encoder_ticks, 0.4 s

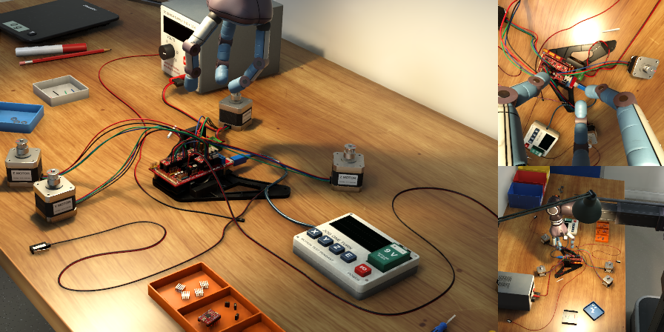R joints -90 169 169 4 -100 -1, 36 738 132, -6 -17 -98, -2 99 -17, 41, tips 0 -55 147, 14 7 147, -14 8 147. Torso joints 644. Camera 882 102 589, -68 55 -49, 61 79 4
1025,169,169,2088,915,2040,41,0,-55,147,14,7,147,-14,8,147,644

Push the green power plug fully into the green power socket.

1024,168,168,2085,921,2041,41,0,-55,147,14,7,147,-13,8,147,679
